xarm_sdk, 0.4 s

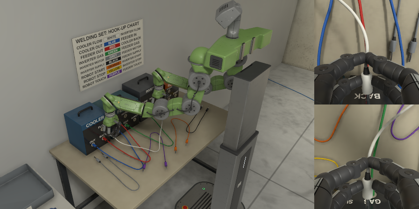R 471 74 166, -1 -1 -100, 0 100 -1, 0, tips 18 -3 146, 18 7 147, -18 14 145, -18 -11 145. L 500 474 139, 0 -1 -100, 3 100 -1, 0, tips 19 3 146, 18 -7 146, -18 -12 145, -18 13 145. Base. Camera -615 1315 1227, 56 -63 -53, -75 -67 1
right.set_servo_cartesian([470.6, 73.6, 166.1, -179.5, -0.4, -179.8])
right.set_gripper_position(0)
right.move_thumb(18.2, -2.8, 145.9)
right.move_index(18.4, 6.8, 146.8)
right.move_middle(-18.4, 13.5, 145.3)
right.move_ring(-18.4, -11.4, 145.3)
left.set_servo_cartesian([500.1, 474.3, 139.2, -179.6, -0.2, 178.5])
left.set_gripper_position(0)
left.move_thumb(18.7, 3.1, 145.9)
left.move_index(18.4, -6.6, 146.1)
left.move_middle(-18.4, -11.7, 145.3)
left.move_ring(-18.4, 13.3, 145.1)
base.move(0.0, 0.0, 0.0)

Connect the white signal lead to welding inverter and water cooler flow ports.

right.set_servo_cartesian([500.4, 86.5, 137.3, -180.2, 0.0, -179.8])
right.move_thumb(18.3, 24.0, 127.6)
right.move_index(18.4, -32.9, 117.5)
right.move_middle(-18.4, -23.5, 122.7)
right.move_ring(-18.4, 25.2, 121.8)
left.set_servo_cartesian([501.6, 473.6, 139.6, -180.0, 0.1, 178.6])
left.move_thumb(18.4, -24.6, 127.3)
left.move_index(18.4, 31.7, 118.1)
left.move_middle(-18.4, 25.0, 121.7)
left.move_ring(-18.4, -23.2, 122.7)
base.move(0.1, 0.2, 0.0)
